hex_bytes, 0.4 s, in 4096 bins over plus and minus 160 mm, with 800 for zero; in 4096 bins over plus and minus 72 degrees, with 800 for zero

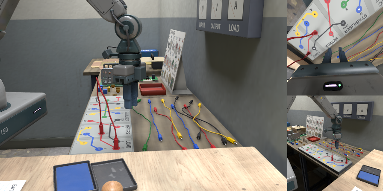R -41 250 829, 0 100 -1, 50 1 87, 23. Base. Camera 354, 0 26 96, 100 1 0

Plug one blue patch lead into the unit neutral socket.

70F81F7F98709624A6CB1800800800
